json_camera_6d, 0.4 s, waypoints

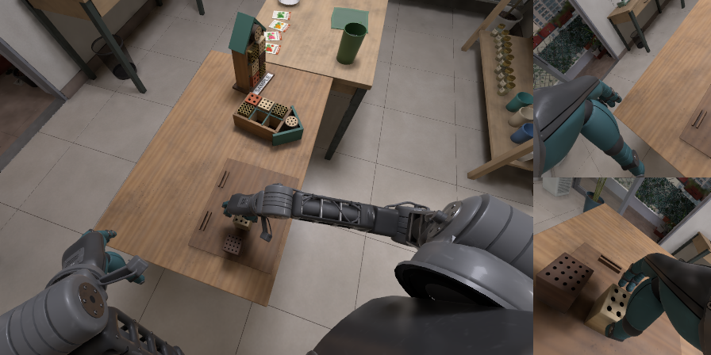R -80 126 726, -1 42 91, -95 -28 12, 66, tips 15 6 124, 24 87 126, 6 87 125, -10 40 66. L -290 160 451, 0 42 91, 71 64 -29, 96, tips 15 12 123, 21 -106 124, 4 -106 125, -13 -107 122. Base. Camera 794, 0 -42 -91
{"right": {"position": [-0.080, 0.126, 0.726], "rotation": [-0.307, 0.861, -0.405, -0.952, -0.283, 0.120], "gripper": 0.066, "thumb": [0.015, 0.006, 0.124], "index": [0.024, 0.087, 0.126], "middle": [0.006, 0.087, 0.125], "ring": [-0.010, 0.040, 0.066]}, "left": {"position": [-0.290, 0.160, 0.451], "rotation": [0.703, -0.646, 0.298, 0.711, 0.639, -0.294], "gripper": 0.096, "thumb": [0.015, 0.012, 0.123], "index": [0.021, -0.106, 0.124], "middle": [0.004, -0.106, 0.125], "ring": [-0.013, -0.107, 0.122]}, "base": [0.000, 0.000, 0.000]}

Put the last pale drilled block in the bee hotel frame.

{"right": {"position": [-0.080, 0.126, 0.725], "rotation": [-0.299, 0.863, -0.407, -0.954, -0.276, 0.116], "gripper": 0.053, "thumb": [0.015, 0.012, 0.124], "index": [0.024, 0.081, 0.126], "middle": [0.006, 0.079, 0.125], "ring": [-0.010, 0.040, 0.066]}, "left": {"position": [-0.289, 0.160, 0.451], "rotation": [0.703, -0.646, 0.298, 0.711, 0.639, -0.294], "gripper": 0.096, "thumb": [0.015, 0.012, 0.123], "index": [0.021, -0.106, 0.124], "middle": [0.004, -0.106, 0.125], "ring": [-0.013, -0.107, 0.122]}, "base": [-0.001, 0.000, -0.001]}
